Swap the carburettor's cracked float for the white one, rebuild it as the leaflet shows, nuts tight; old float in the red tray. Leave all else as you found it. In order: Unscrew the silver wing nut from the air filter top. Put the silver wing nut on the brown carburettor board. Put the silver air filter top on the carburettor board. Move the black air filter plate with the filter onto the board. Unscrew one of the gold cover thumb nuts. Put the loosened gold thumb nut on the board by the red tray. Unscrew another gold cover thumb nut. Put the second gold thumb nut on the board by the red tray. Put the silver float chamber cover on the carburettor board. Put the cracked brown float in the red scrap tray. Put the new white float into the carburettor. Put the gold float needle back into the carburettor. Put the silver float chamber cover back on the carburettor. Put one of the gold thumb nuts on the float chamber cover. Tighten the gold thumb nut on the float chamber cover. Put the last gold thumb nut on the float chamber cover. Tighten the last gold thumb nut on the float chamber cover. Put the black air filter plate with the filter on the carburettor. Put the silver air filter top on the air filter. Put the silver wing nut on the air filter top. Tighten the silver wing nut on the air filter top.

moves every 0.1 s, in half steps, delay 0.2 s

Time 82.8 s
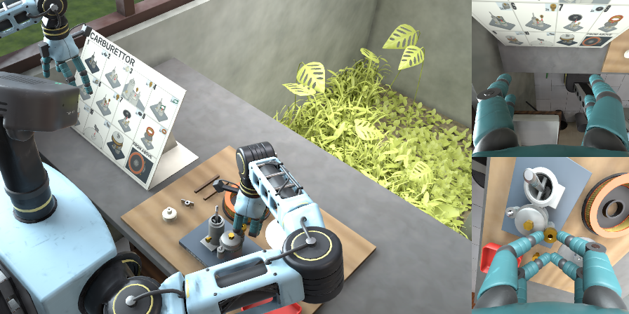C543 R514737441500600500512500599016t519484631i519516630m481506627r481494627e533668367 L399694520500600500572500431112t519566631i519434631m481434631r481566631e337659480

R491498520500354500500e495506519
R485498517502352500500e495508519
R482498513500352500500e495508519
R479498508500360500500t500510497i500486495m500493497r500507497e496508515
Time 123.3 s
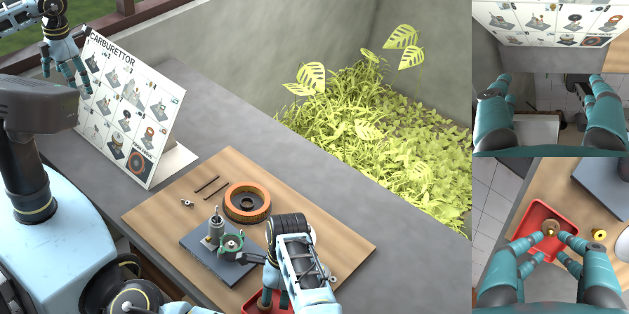C543 R527746400499600500517501599019t519482631i519518631m481517631r481482631e531674326 L399694520500600500572500431112t519566631i519434631m481434631r481566631e337659480

hold
Rt500504500i500494499m500496500r500505500
hold
Ri500494500m500496500r500505500
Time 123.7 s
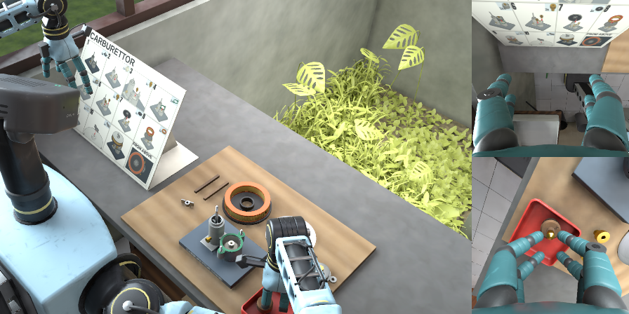C543 R527747400500600500517500599018t519483631i519517631m481517631r481483631e531675326 L399694520500600500572500431112t519566631i519434631m481434631r481566631e337659480

Rt500504500i500496500m500496500r500505500
Rm500496500
Rt500501500i500498499m500499499r500502499
Rt500503499i500492497m500495498r500505498
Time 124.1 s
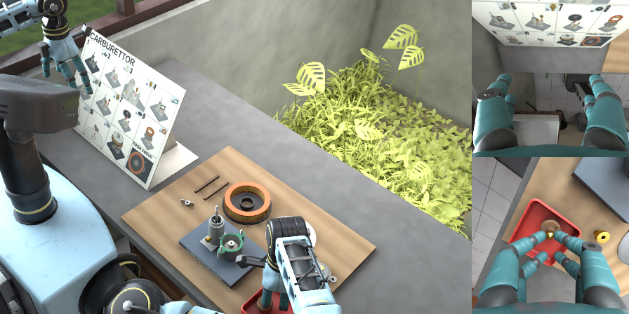C543 R527747400500600500517500599009t519487631i519513631m481511631r481489631e531675326 L399694520500600500572500431112t519566631i519434631m481434631r481566631e337659480

Rt500506497i500487494m500491495r500510495
Ri500487494m500490495r500510495
Rt500508497i500487495m500491497r500509497
Rm500493498r500507497
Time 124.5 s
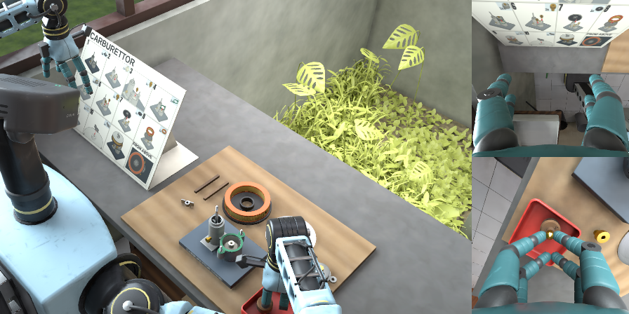C543 R527747400500600500517500599007t519487630i519511630m481507628r481494628e531675326 L399694520500600500572500431112t519566631i519434631m481434631r481566631e337659480

hold
Rm500493497
hold
R500498498
R500486498
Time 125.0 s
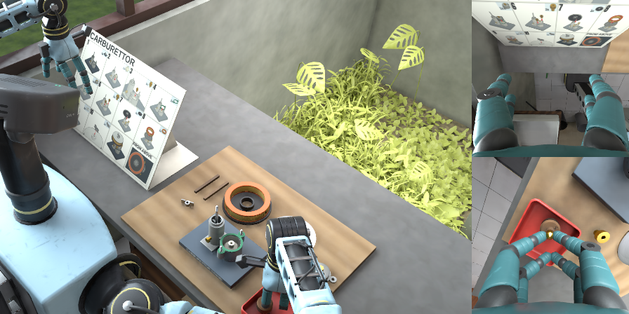C543 R527747400500600500517500599007t519488631i519511631m481507629r481495629e531675326 L399694520500600500572500431112t519566631i519434631m481434631r481566631e337659480

R498472500
R493458509
R486450525
R469450554e514462558
R455456583
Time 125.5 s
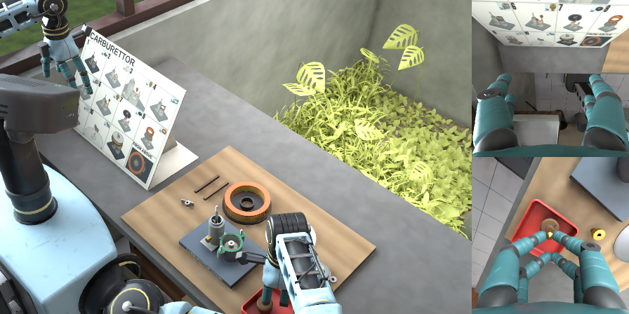C543 R527741402500600500517500599007t519488631i519511631m481507629r481495629e531673326 L399694520500600500572500431112t519566631i519434631m481434631r481566631e337659480

R442468603
R438480612
R436494612502500500500
R440506603e492484623
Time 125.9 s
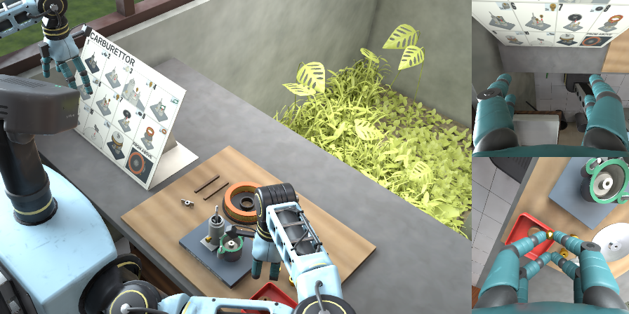C543 R519735416500600499517501599007t519488631i519511631m481507629r481495629e534666345 L399694520500600500572500431112t519566631i519434631m481434631r481566631e337659480

R453518579
R468524552
R484520523
hold
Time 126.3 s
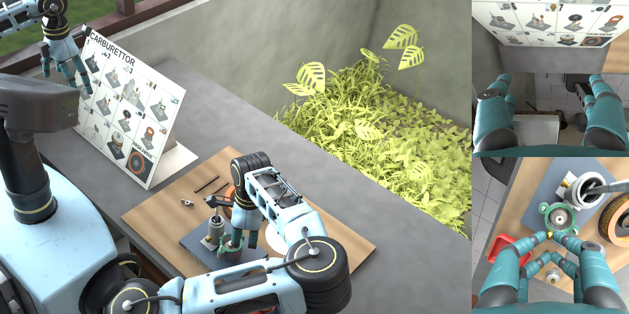C543 R510736433500600499517501599007t519488631i519511631m481507629r481495629e532664363 L399694520500600500572500431112t519566631i519434631m481434631r481566631e337659480

hold
R502500498
hold
R502502498
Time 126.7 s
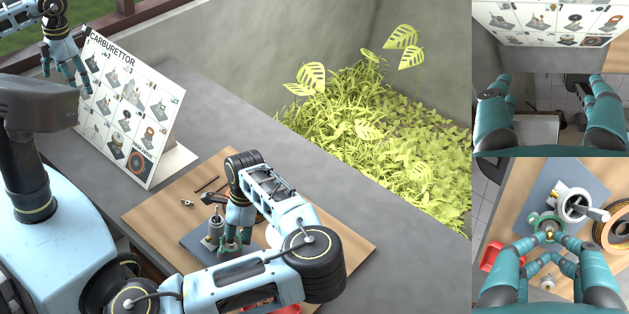C543 R508738435500600500517500599007t519488631i519511631m481507629r481495629e532665364 L399694520500600500572500431112t519566631i519434631m481434631r481566631e337659480

R502510498
R502518498
R502522498
R500520498
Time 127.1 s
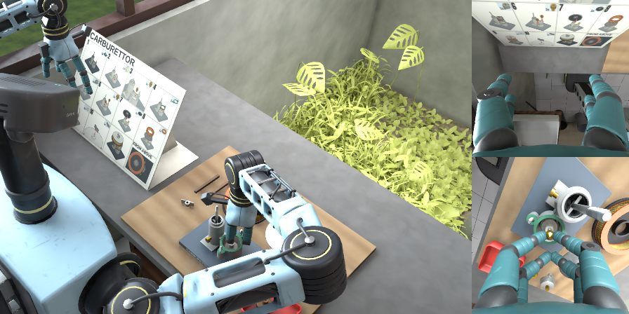C543 R509740435500600500517500599007t519488631i519511631m481507629r481495629e532665364 L399694520500600500572500431112t519566631i519434631m481434631r481566631e337659480

R500514498
hold
hold
hold
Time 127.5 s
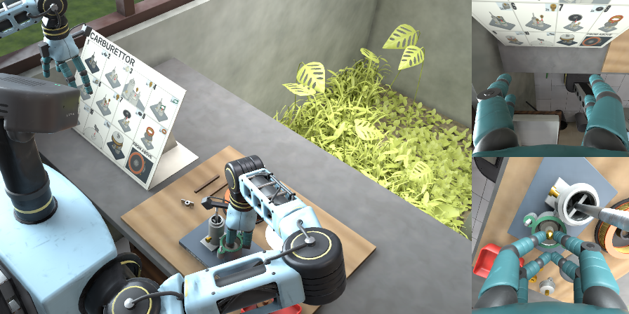C543 R509743435500600500517500599007t519488631i519510631m481507629r481495629e533667365 L399694520500600500572500431112t519566631i519434631m481434631r481566631e337659480

Rt500504498i500494497m500496498r500504498
Rt500499500i500499500m500501500r500501500
Rt500498500i500502500m500502500r500498500
Rt500497500i500503500m500503500r500497500
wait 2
R499490496t500501500i500502500m500503501r500495501
R501476496
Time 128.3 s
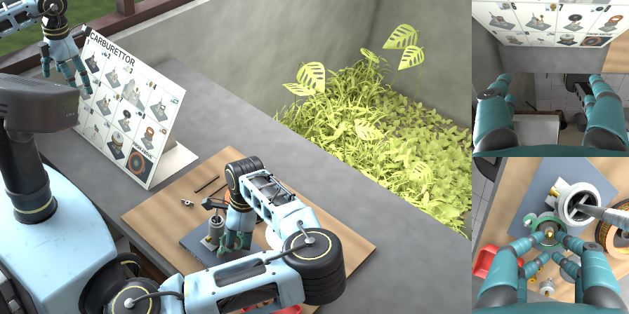C543 R509743435500600500517500599013t519484630i519513631m481510629r481491629e533667365 L399694520500600500572500431112t519566631i519434631m481434631r481566631e337659480

R511462494500492500500t500489500i500514500m500515501r500484501
R531454491500478500500t500486500i500514500m500516501r500483501
R560460484500456500500i500512500m500514501
R589476477500434500500e507504456
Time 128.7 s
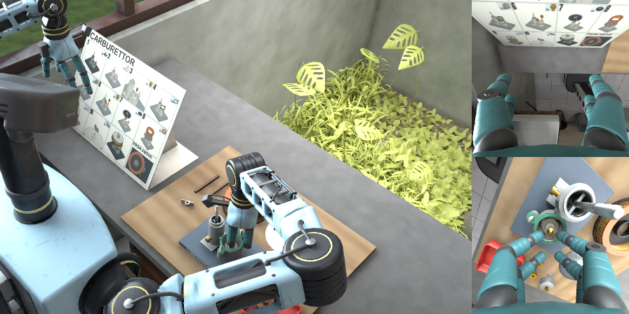C543 R511738434500600500512500599030t519476631i519523631m481521630r481479631e533665363 L399694520500600500572500431112t519566631i519434631m481434631r481566631e337659480

R609496471500418500500m500504500r500496500e507510456
R619512470500410500500e506516464
R619522470500408498500
R617530470500410498500m500501500
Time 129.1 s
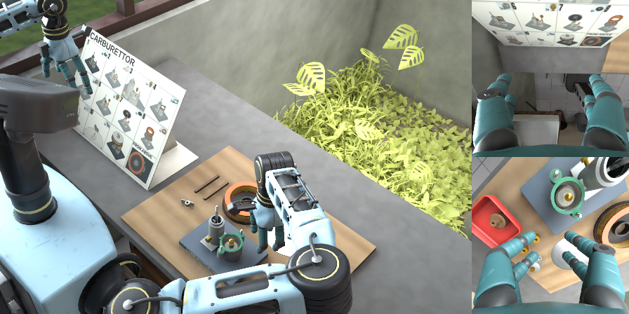C543 R528735430499600500468499595041t519471631i519529631m481528631r481472631e534667355 L399694520500600500572500431112t519566631i519434631m481434631r481566631e337659480

R613536471500414498500
R609542471500418498500
R591542476500432498500
R564540483500452498500
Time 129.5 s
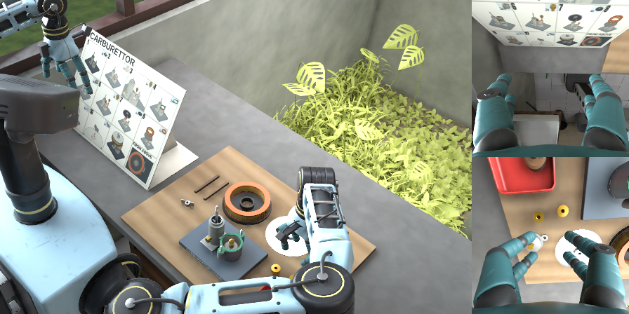C543 R550742425499600500421499562041t519471630i519529631m481529631r481471631e535672351 L399694520500600500572500431112t519566631i519434631m481434631r481566631e337659480

R535528490500472498500
R513516494
R504504497
R500502498502498498500
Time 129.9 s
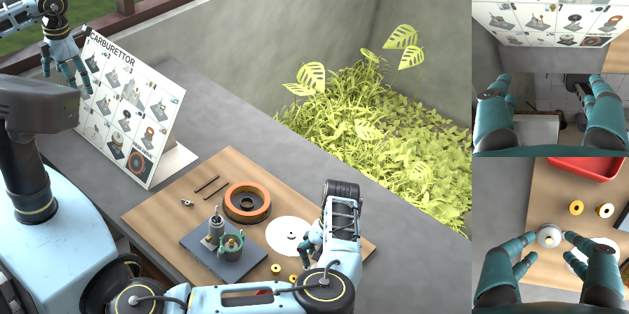C543 R556747424499600500412499547041t519471630i519529631m481529631r481471631e535675352 L399694520500600500572500431112t519566631i519434631m481434631r481566631e337659480

R500500498
hold
hold
R500508498e499494506
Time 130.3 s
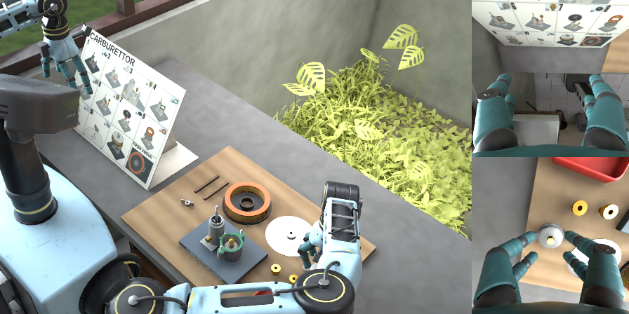C543 R557747424500600500411500546041t519471630i519529631m481529631r481471631e535675351 L399694520500600500572500431112t519566631i519434631m481434631r481566631e337659480

R498518498e500498510
R498528498e500504510
R498532498e502514510
R500530498
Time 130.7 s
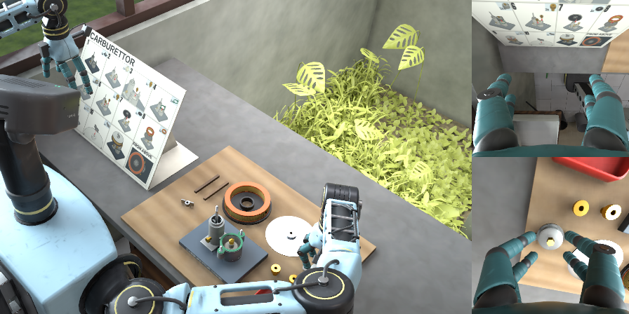C543 R556750424500600500411500546041t519471630i519529631m481529631r481471631e535675352 L399694520500600500572500431112t519566631i519434631m481434631r481566631e337660480

R500524498
hold
hold
R500500498
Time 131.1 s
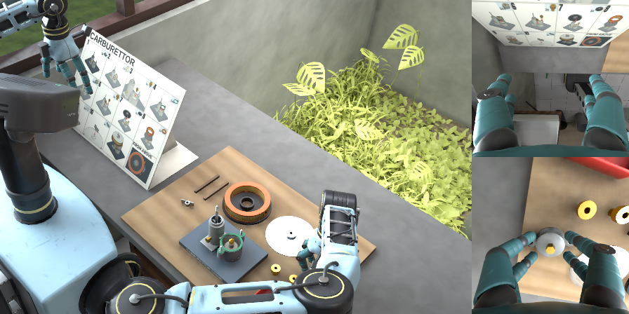C543 R556754424500600500411500547041t519471630i519529631m481529631r481471631e535677353 L399694520500600500572500431112t519566631i519434631m481434631r481566631e337659480

Rt500505500i500494500m500495500r500505500
Rt500501500i500498500m500498500r500501500
Rt500504500i500492499m500493499r500507499
Rt500504500i500495500m500496500r500504500
Ri500495500m500496500
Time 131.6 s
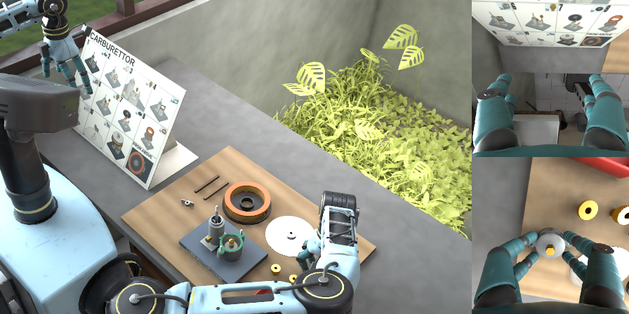C543 R557755424500600500411500547035t519474631i519525631m481526631r481474631e535677353 L399694520500600500572500431112t519566631i519434631m481434631r481566631e337659480

Rt500504501i500501501m500496501r500499501
Rt500501500i500497499m500498500r500502500
Rt500505499i500490497m500492498r500509498
Rt500509497i500483494m500486495r500516495
Rt500510497m500485495r500516495
Rt500507497i500487496m500488496r500513496
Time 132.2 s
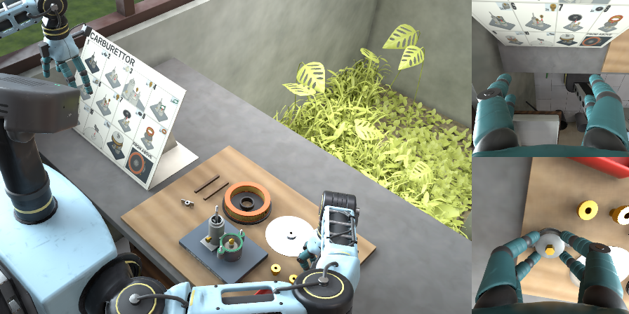C543 R557755424500600500411500547026t519478630i519521630m481521630r481478631e535677353 L399694520500600500572500431112t519566631i519434631m481434631r481566631e337659480

Rt500505498i500490497m500491497r500510497
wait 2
R496486499500504500500
R488472500500510500500
R468454505500530500500
R445442511500554500500
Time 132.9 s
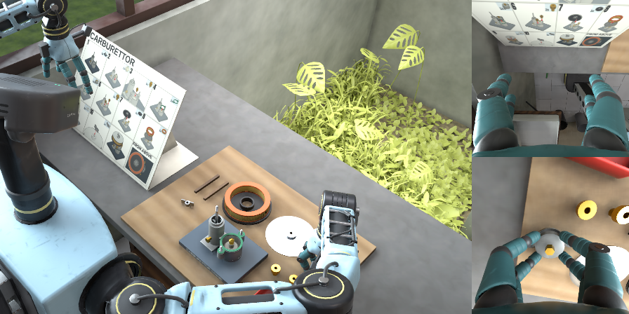C543 R555752424500600500413500550027t519478630i519521630m481521630r481478631e535676353 L399694520500600500572500431112t519566631i519434631m481434631r481566631e337659480

R418436518500582500500e496466501
R398436521500604500500t499507498i500488496m500489496r500513496e495464509
R384442524500618500500t499508498i500486496m500487496r500514496e494464515
R378448525500626502500i500485495r500515495e493466528
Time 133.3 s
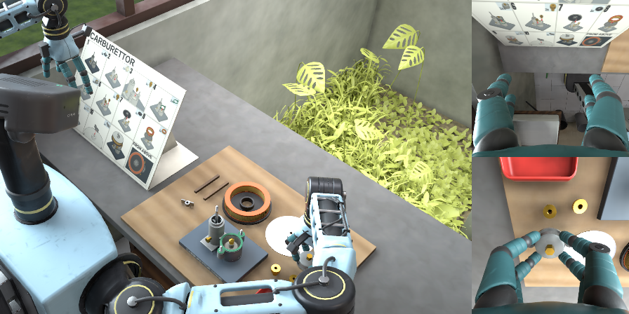C543 R544743427501600501440500580026t519478630i519521630m481521630r481478631e535671352 L399694520500600500572500431112t519566631i519434631m481434631r481566631e337659480

R375456527500628502500e492466534
R373464528500630502500e489466544
R374474525500628502500e487470553
R382484524500620502500e483472558
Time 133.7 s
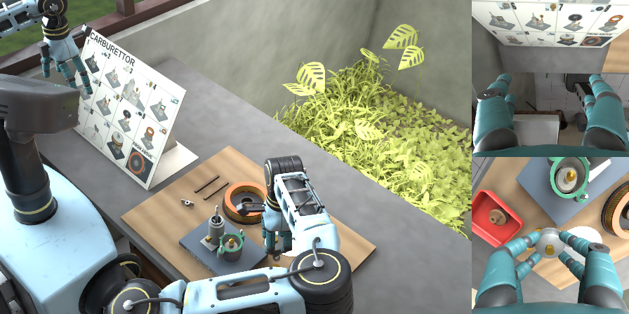C543 R520734432501600500522500598026t519478630i519520630m481521630r481478630e534665357 L399694520500600500572500431112t519566631i519434631m481434631r481566631e337659480

R408500518500594502500
R437510511502564502500
R466512504502534502500
hold
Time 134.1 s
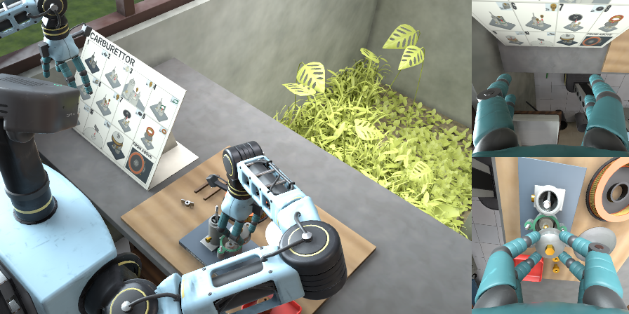C543 R506734435501600499567500574026t519478630i519520630m481521630r481478630e531661365 L398694520500600500572500431112t519566631i519434631m481434631r481566631e337659480

R496502499500504502500
Rt500505499i500491497m500492497r500510497
hold
hold
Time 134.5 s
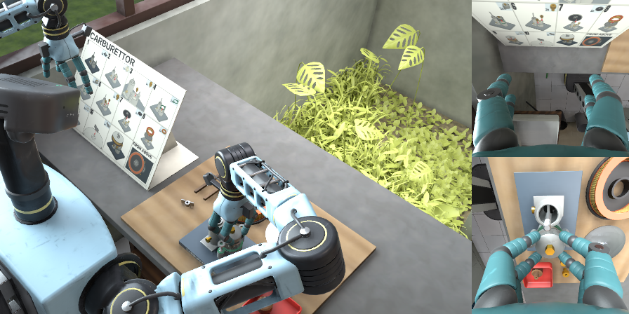C543 R504735436500600500571500570027t519478630i519521630m481521630r481478630e531661366 L399694520500600500572500431112t519566631i519434631m481434631r481566631e337659480

R499506496
R499514496500502500500
R499522496
R499522496
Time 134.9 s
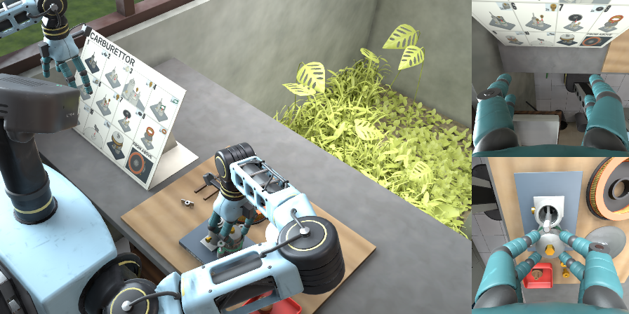C543 R504736436500600500572500570027t519478630i519521630m481521630r481478630e531662367 L399694520500600500572500431112t519566631i519434631m481434631r481566631e337659480

R499520496
R499516496
hold
hold
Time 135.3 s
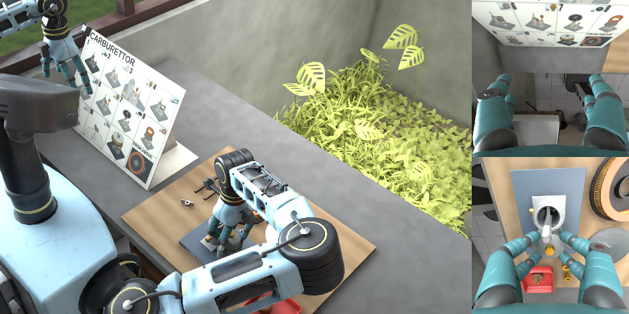C543 R504740435500600499572500569027t519478630i519521630m481521630r481478630e531664367 L399694520500600500572500431112t519566631i519434631m481434631r481566631e337659480

R500500498
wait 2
Rt500503500i500495499m500495499r500505499
Rt500499500i500501500m500499500r500500501
Rt500498500i500502500m500502500r500498500
Rt500496500i500504500m500504500r500496500
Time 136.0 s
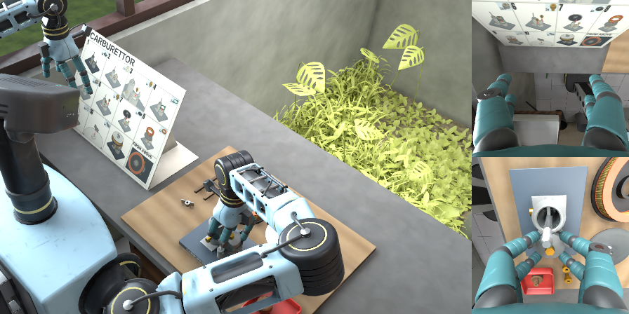C543 R504740435500600500572500569027t519478631i519521631m481521630r481477631e531664367 L399694520500600500572500431112t519566631i519434631m481434631r481566631e337659480

Rt500496500i500504500m500504500
Rr500497500
Ri500503500m500503500
Rt500499500i500503500r500498500
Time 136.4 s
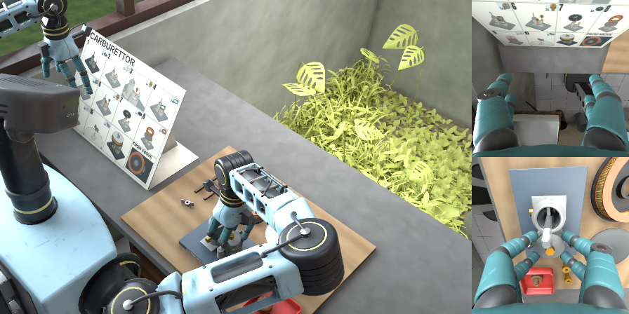C543 R504740435500600500572500569036t519473631i519525631m481525630r481474631e531664367 L399694520500600500572500431112t519566631i519434631m481434631r481566631e337659480

R502492498t500499500m500502500
R502476498
R509464494502488500500t500504500i500495500m500496500r500505500
R525458490500466500500i500495500r500505500
R546468482500438500500r500505500e506494464
